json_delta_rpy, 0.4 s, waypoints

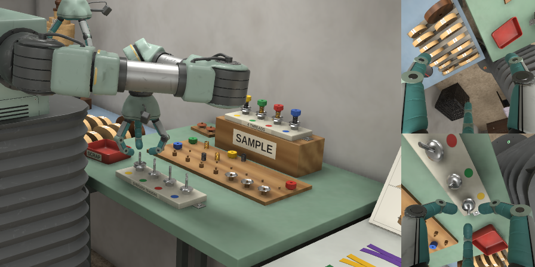R 348 -131 63, 0 0 -100, -50 87 0, 43, tips 0 -30 133, 25 14 133, -25 14 133. L 382 232 260, 0 0 -100, 0 -100 0, 142, tips 0 82 147, 71 -41 147, -71 -41 147. Base. Camera -494 -1268 559, 64 70 -30, 75 -66 4

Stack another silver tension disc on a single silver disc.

{"right": {"position": {"x": 97.5, "y": -112.8, "z": 8.5}, "rotation": {"roll": 0.3, "pitch": 0.2, "yaw": 2.9}, "thumb": {"thumb_x": 0.0, "thumb_y": -0.4, "thumb_z": 0.0}, "index": {"index_x": 0.5, "index_y": 0.4, "index_z": -0.1}, "middle": {"middle_x": -0.5, "middle_y": 0.4, "middle_z": -0.1}}, "left": {"position": {"x": 0.0, "y": -0.8, "z": 0.1}}, "base": {"forward": 0.0, "left": 0.1, "turn_left": 0.0}}
